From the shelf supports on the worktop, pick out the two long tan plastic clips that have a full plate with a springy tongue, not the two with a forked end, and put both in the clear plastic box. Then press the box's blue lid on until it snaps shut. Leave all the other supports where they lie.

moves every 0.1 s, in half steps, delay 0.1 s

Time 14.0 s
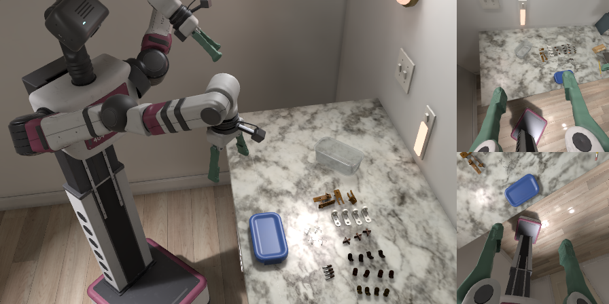C542 R489695446500600500436500423100e430653450 L483668534566573482507470405100e447639603

hold
R500506500e500506500 L500506500
R500520500e500520500 L500520500e500520500
R500534500e500534500 L500534500e498534500
R500538500e500540500 L500538500e498540500
R500532500e500534500 L500532500e498534500
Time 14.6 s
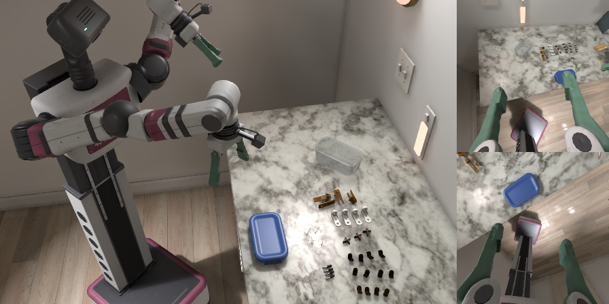C542 R489702446500600500436500423100e430660450 L483674534566573482507470405100e447646603

R498518500e500518500 L500518500e498518500
R498504500 L498504500
hold
hold
hold
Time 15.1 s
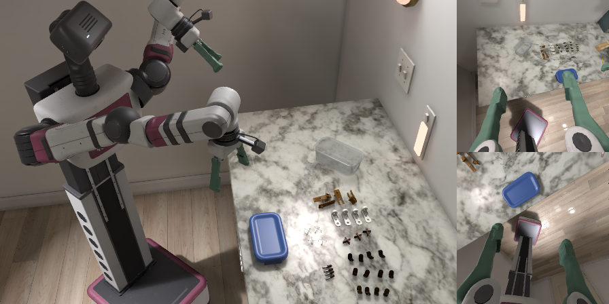C542 R488704446500600500436500423100e430662451 L483676534566573482507470405100e446648603

L524508485499506504460
L549516469499512508460
L571524456498516512460
L586528448498518514460
L592534449494520511460
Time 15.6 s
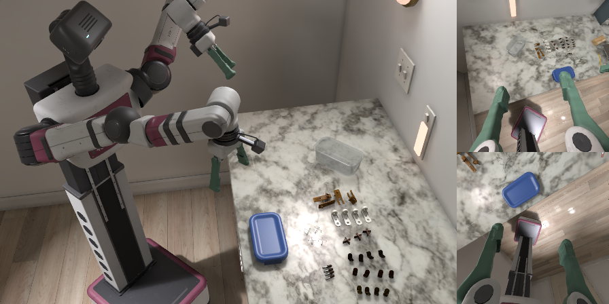C542 R489704446500600500436500423100e430662451 L497681526556578474499469405083e456647598

L592536453491522509460
L591540458487522508460
L594546465485522506467
L593552471482522501500
L592556477478522499500
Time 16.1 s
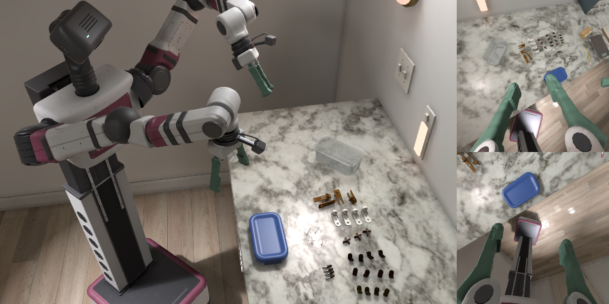C542 R489704446500600500436500423100e430662451 L520692516544579457484460410043e465648592

L587558486475518494500
L581558496473512488500
L562554507474506484500
L540548514474500482500
L526544514477498480500
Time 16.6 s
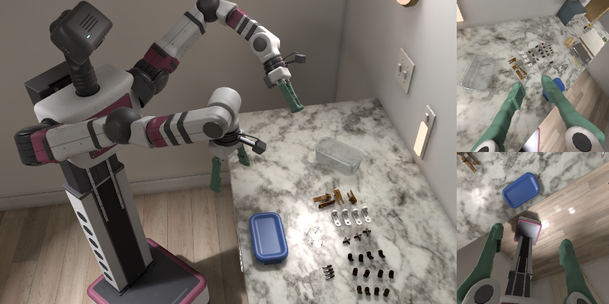C542 R489704446500600500436500423100e430662450 L541709515543561434469441425032e475662594

L519540521480492481500
L515532524482486481500
L515516522483484479500e488582545
L516512518488484482500e488594539
L507524509497488492500e490602527
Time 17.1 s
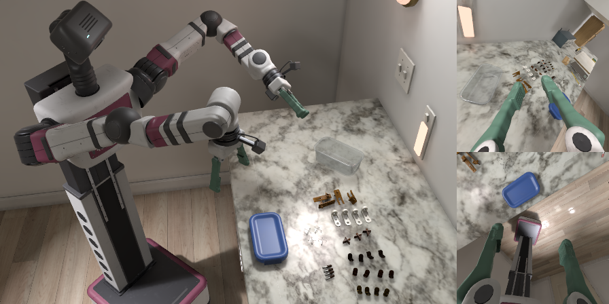C542 R489704446500600500436500423100e430662450 L545716521559542431465436432032e474678603

L501532504503490496500
L496536501503492496500
L504524503499490494500
L517528496503486492500
L525544483511482493500
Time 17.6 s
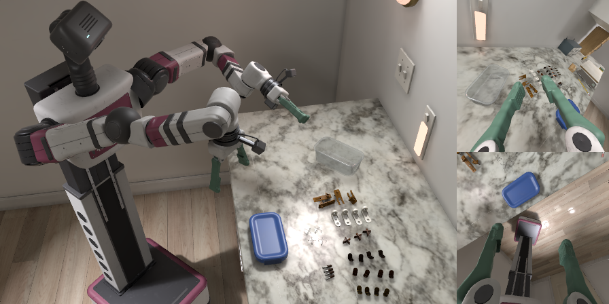C542 R489704446500600500436500423100e430662450 L546723522568538437469437429032e472703607

L528556472515482496500
L534564458520480499500
L540568449526476502500
L535566442530476504500
L529560441533478507500
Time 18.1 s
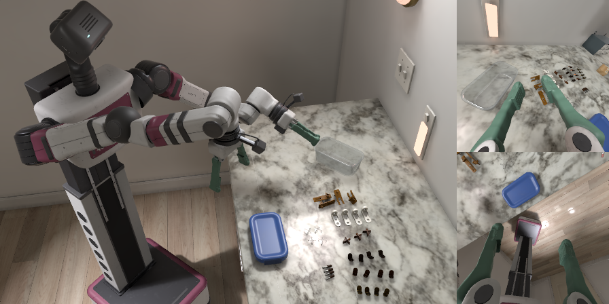C542 R489704446500600500436500423100e430662451 L557741510579548461485454413032e474747565

L522554447533478509500
L517548452533478509500
L515544454533480507500
L513542453535480507500
L508538457533482507500
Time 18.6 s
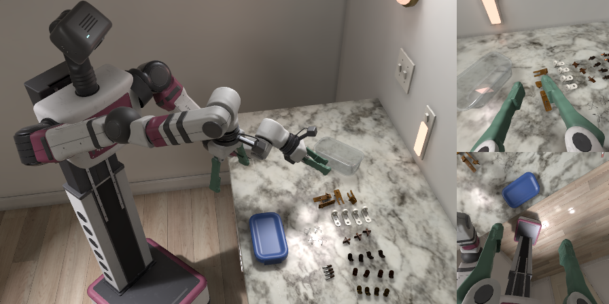C542 R489704447500600500436500423100e430662451 L562754495578562493505483402032e473747529

L503532462529484506500
L501522476520490503500
L500510488510496501500
L500504498504498501500
hold
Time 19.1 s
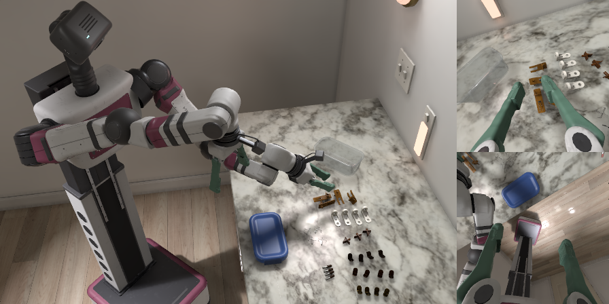C542 R489704446500600500436500423100e430662450 L562759489576564510513500401032e473741518

hold
hold
L500514502500500500490
L499528504
L497536504500498500500
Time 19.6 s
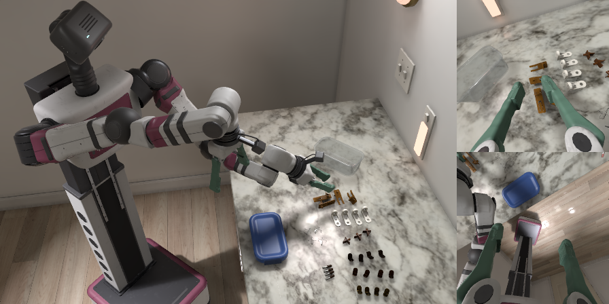C542 R489704446500600500436500423100e430662450 L562762490576564510513500401031e473742518

L497536504
L500536502
L500534502
L500530502
L498526500
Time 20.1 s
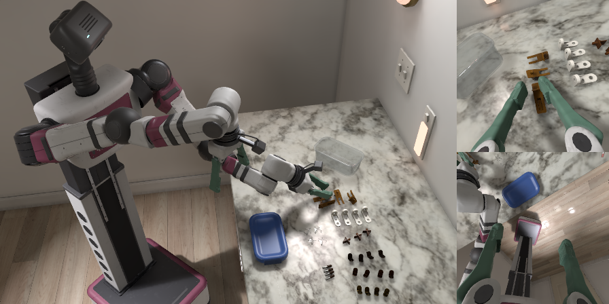C542 R489704446500600500436500423100e430662450 L562771490576564511514500401022e471743518

L500516500
L500506500500500500490
L500502500
hold
hold
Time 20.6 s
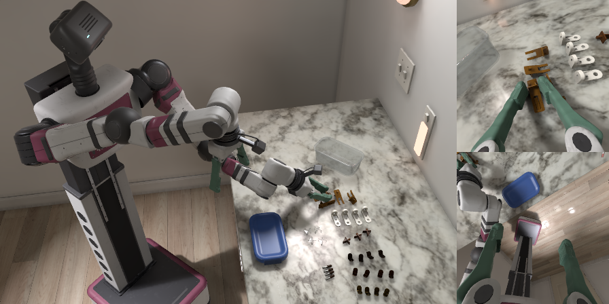C542 R489704446500600500436500423100e430662450 L562774490576564511514500401018e471743518

hold
hold
L500500500500500500493
L500500500500500500504
hold
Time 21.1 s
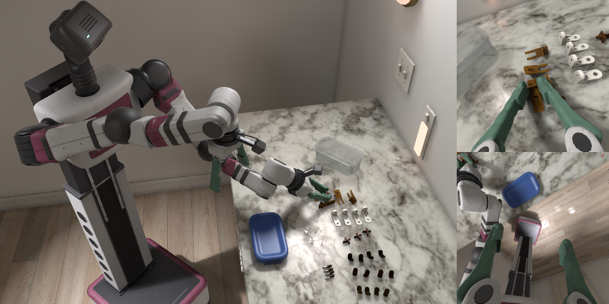C542 R489704446500600500436500423100e430662450 L562774490576564511514500401017e471743518

hold
L500480500
L500458502
L504438517501502506500
L511430534500506514500
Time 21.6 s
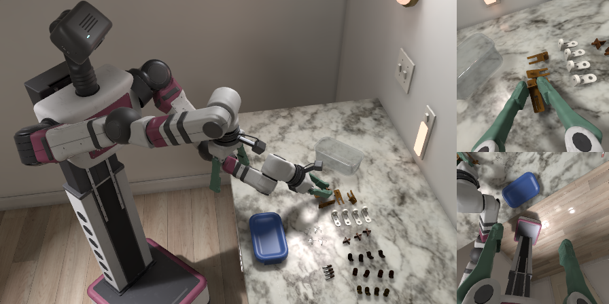C542 R489704446500600500436500423100e430662450 L562766491575565510513500401017e473743519

L518448555501510522500
L524472572502514529500
L525484578500516530500
L525486578500516530500
L525486576502516531500
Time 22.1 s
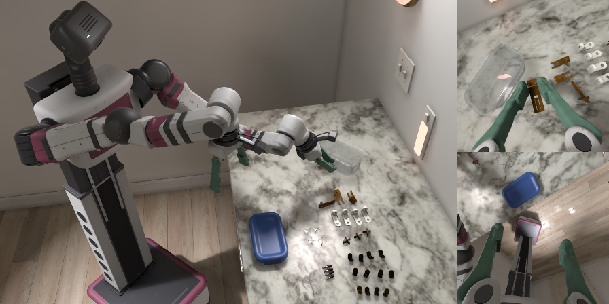C542 R489704447500600500437500423100e430662450 L569757510557582502500502400017e486735535

L523486576501516533500
L522486574500514530500
L520486570500514528500
L516490555499510522500
L511492536500506514500
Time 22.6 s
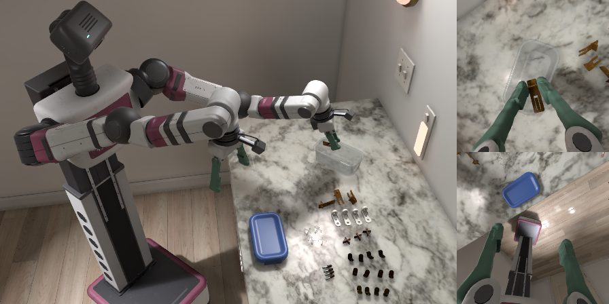C542 R489704447500600500436500423100e430662450 L574754529533594495486500401017e497717543

L506496517
hold
hold
hold
hold
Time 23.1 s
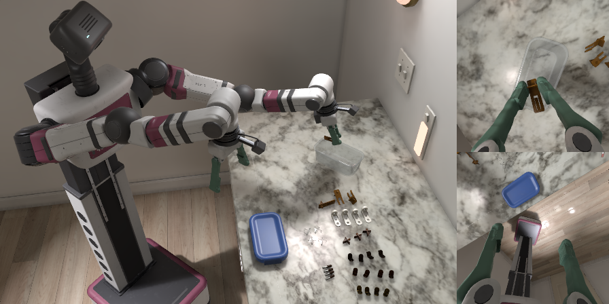C542 R489704446500600500436500423100e430662450 L575753532531595496485500401017e498714543

L493512505
L486528510500502500500
L489548508
L495560505
L498558502
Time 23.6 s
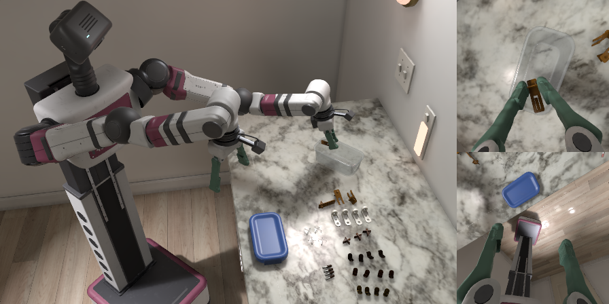C542 R489704447500600500436500423100e430662450 L573761533530595495484500401017e497719546

R500500498 L500544500
L500532498
L498522500
L498510500
L500504500498500500510
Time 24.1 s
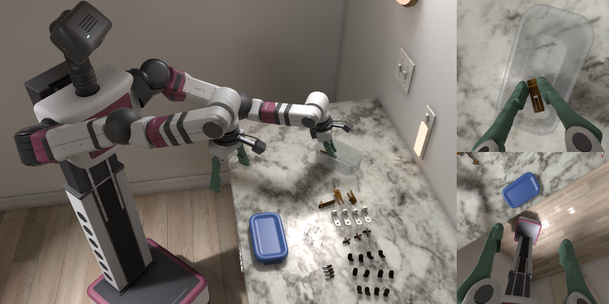C542 R489704446500600500436500423100e430662450 L573771533530595496484500401017e495722544

L500502500500500500506
L500502500
hold
hold
hold
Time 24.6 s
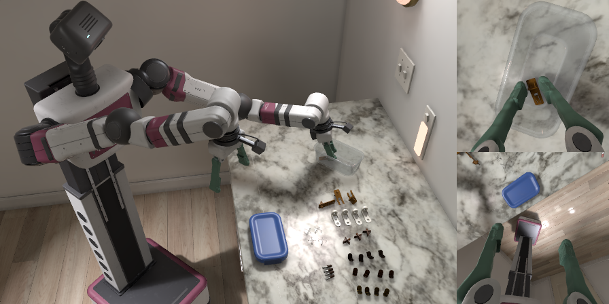C542 R489704446500600500436500423100e430662450 L573772533531595496484500401023e495722544

hold
hold
L500478500
L498456500
L497432493498498498500
L496422483499496494509
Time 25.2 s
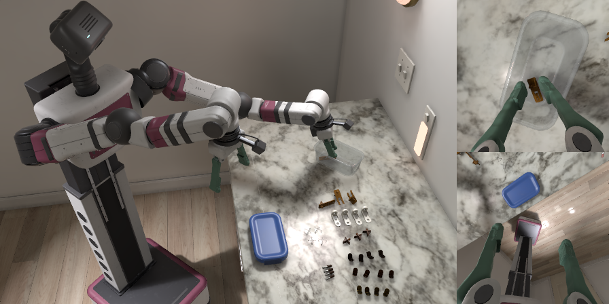C542 R489704446500600500436500423100e430662450 L573767533531595496484500401023e496722545

L492448456500490484500
L488486430502484474500
L486506415502482470500
L486506415500482470500
L484506415500482470500
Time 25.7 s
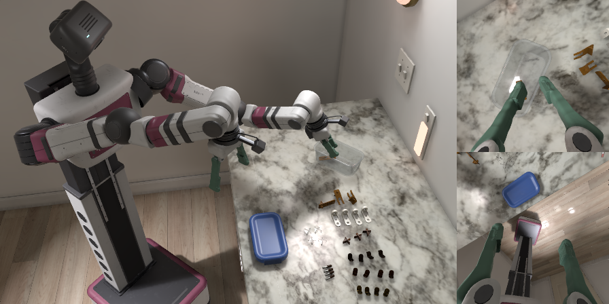C542 R489704446500600500436500423100e430663450 L571757517550587501497503400031e489732537

L484506417500482470500
L483504419501482468500
L485504421503482468500
L485504421502482470500
L486502425502484472500
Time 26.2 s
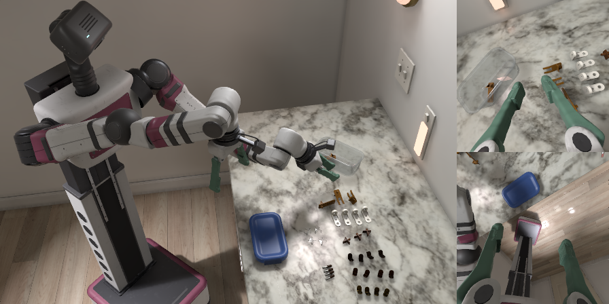C542 R489704446500600500436500423100e430663450 L567758494571569513515502401032e478736517

L488502440501488478500
L492500460500494484500
L496500483499498492500
Re499494504
L500500502
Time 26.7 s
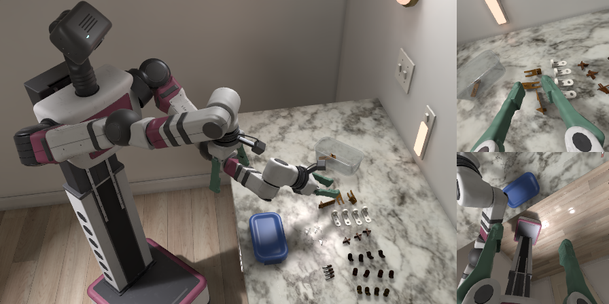C542 R489704446500600500436500423100e430662450 L564759482580557519523500403032e474734509

L500500502500500500500
hold
hold
L500514502500498500492
L499530504
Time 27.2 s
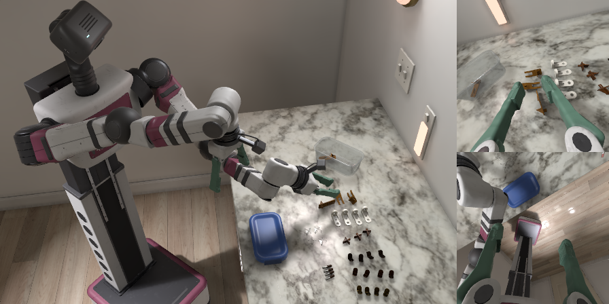C542 R489704446500600500436500423100e430662450 L564759483580557519523500403032e474734509

L497536504
L497536504
L500536502500498500500
L500534500
L498528500
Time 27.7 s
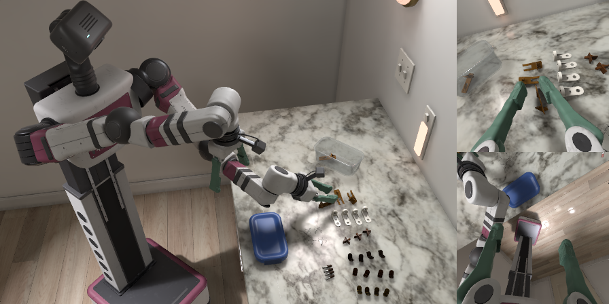C542 R489704446500600500436500423100e430662450 L564769484579557521525500403024e473734509

L498524500
L500516500
L500506500500500500476
L500502500
hold
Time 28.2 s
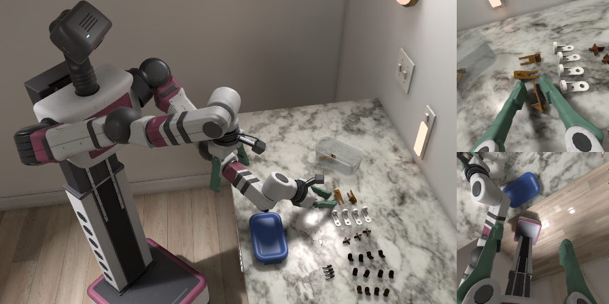C542 R489704446500600500436500423100e430662450 L564773484579557521525500403024e474734508

L500500500
hold
hold
hold
hold
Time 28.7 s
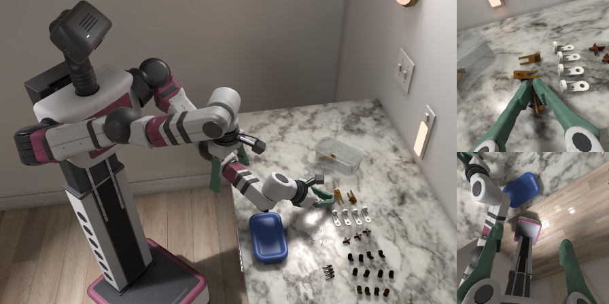C542 R489704446500600500436500423100e430662450 L564774484579557521525500403003e474733508

L500482500
L500460502
L504440515499502504500
L512432532499504508500
L523446554498506516500
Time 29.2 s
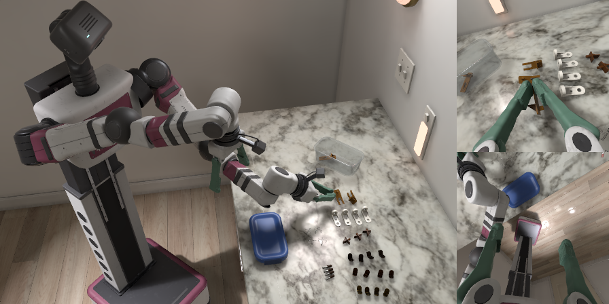C542 R489704446500600500436500423100e430662450 L565764485578559519524500403002e475736512

L532466573497506522500
L536480584497508524500
L536486586497508524500
L536484586497508524500
L534482584495508523500
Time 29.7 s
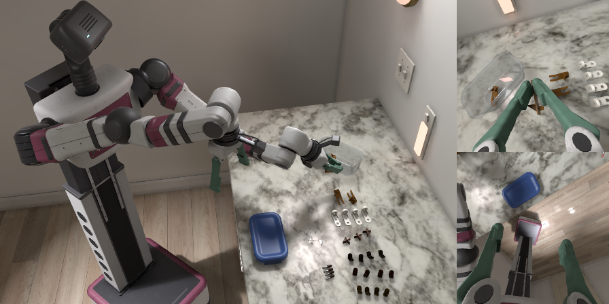C542 R489704446500600500437500423100e430662450 L574756507566574512517501401002e487731528

L533482579495508523500
L530486575497508524500
L524488558497506518500
L515492538499502510500
L506496517499500504500
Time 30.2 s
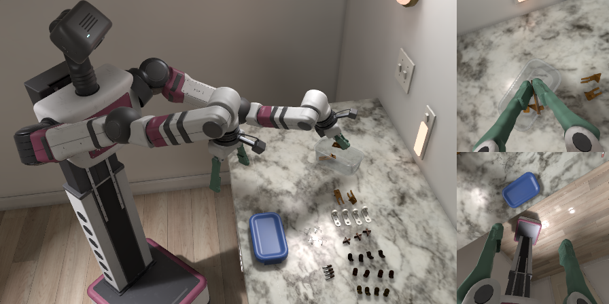C542 R489704447500600500436500423100e430662450 L582752526551586505510500400002e496719538

hold
hold
hold
hold
hold
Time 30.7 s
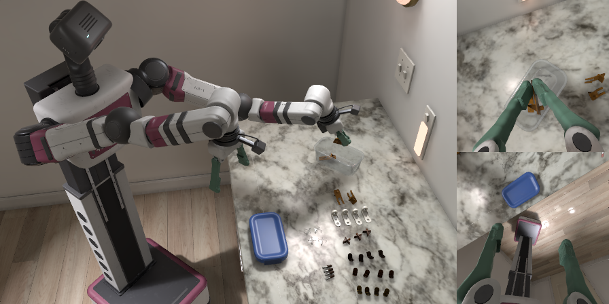C542 R489704446500600500436500423100e430662450 L582752527550586505510500401002e496718538

L500516502
L500532500
L500550500500502500500
L500560500
L500556500500500500500
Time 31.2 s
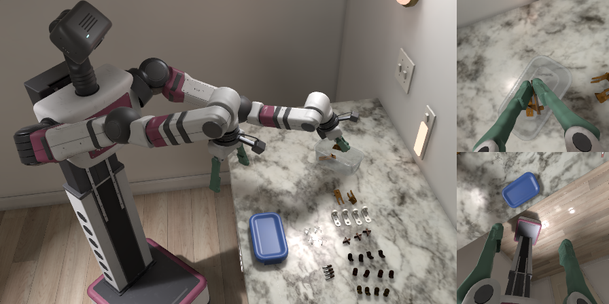C542 R489704446500600500436500423100e430662450 L582762527550587505509500400002e495721537

L500544500
L500528500
L498520500
L498512500
L500506500500500500510
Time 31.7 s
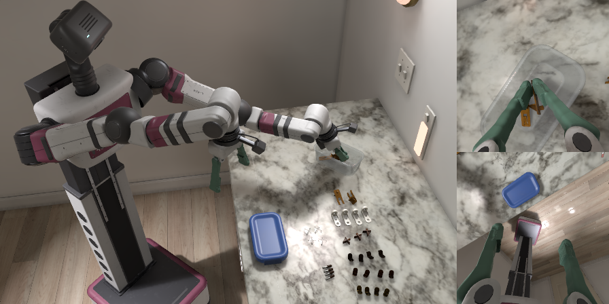C542 R489704446500600500436500423100e430662450 L582770527550587505510500400002e494722535

L500502500500500500507
L500500500
hold
hold
hold
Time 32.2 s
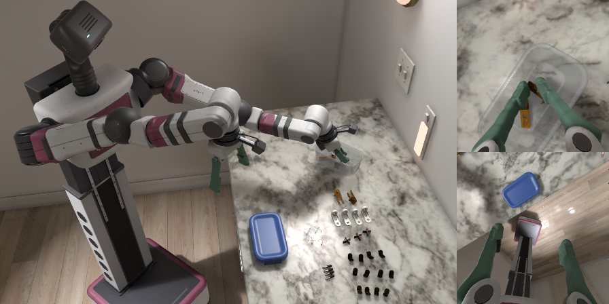C542 R489704446500600500436500423100e430662450 L582771527550587505510500400013e494722535

hold
hold
hold
hold
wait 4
L498480500
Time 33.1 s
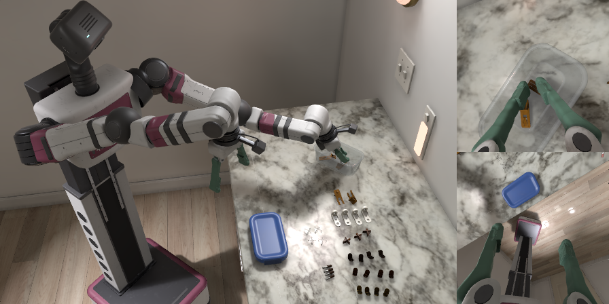C542 R489704446500600500436500423100e430662450 L582771527550587505510500400013e494722535

L498456500
L498428498
L497412490500502498540
L493432452498508486540
L484470413497514475540
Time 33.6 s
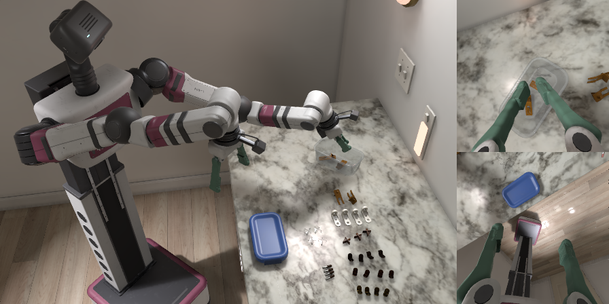C542 R489704447500600500436500423100e430662450 L581753523554584503507499400013e495722537

L479498394496518471540
L477506390494518469540
L475508389494518469540
L473508391494520469540
L471508391492522469540
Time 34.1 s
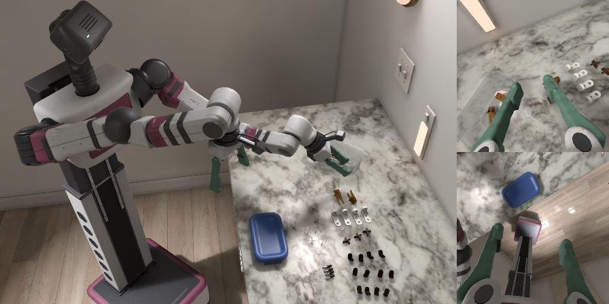C542 R489704446500600500436500423100e430662450 L575754493575565489489496401048e483736527

L469506391492520469540
L469506393494520471540
L469504393494522471534
L467504392494522471500
L465504394492524471500
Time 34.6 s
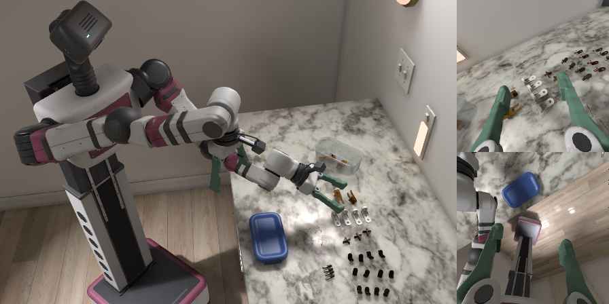C542 R489704446500600500436500423100e430662450 L567755463586542470469497405093e472741515

L460502395494526473500
L456498397497528477500
L448488400497530479500
L443482407499530480500
L439484419499532480500
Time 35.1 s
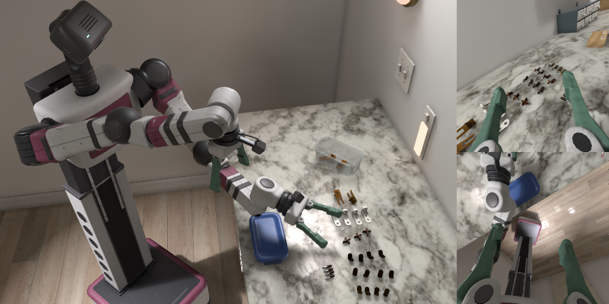C542 R489704446500600500436500423100e430662450 L555754438583523449447503415100e468739509

L439488435501534480500
L445498458504536488500
L457498478503538496500
L469492492500532500500e519514539
L483500506501518504500e530510543
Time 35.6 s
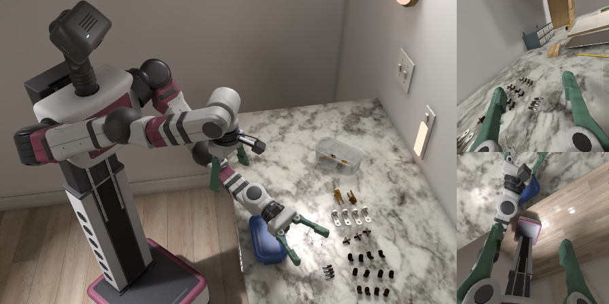C542 R489704446500600500436500423100e430662450 L540753423565516425424511436100e468740510

L494508513505510505500e523506536
L494504513505510505500e513508524
L491498509503512505500
L484498510505516507500
L471500518509524509500
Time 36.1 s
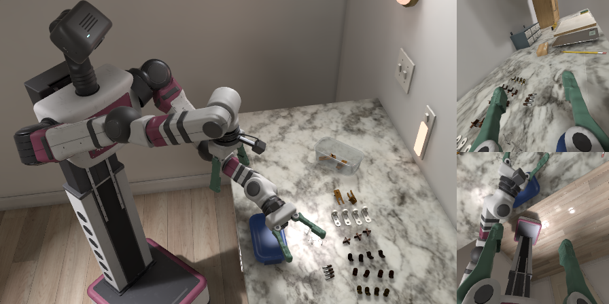C542 R489704446500600500436500423100e430662451 L536754425553523418415509448100e472743519

L459504531514530512500
L454506540518530515500
L451506547520530515500
L446508553522530513500
L443510557525528512500
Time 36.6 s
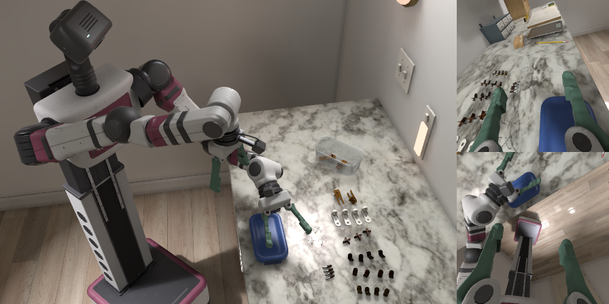C542 R489704446500600500436500423100e430662451 L523756437525543413404504474100e474746531

L445510557525526512500
L452506550521522509500
L469504532513514506500
L484502516507508505500
hold
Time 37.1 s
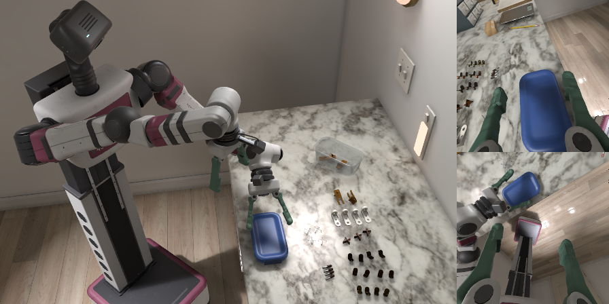C542 R489704446500600500436500423100e430662451 L513758447508557418400500490100e476747538

hold
hold
hold
L502518500
L502538498
L500544498
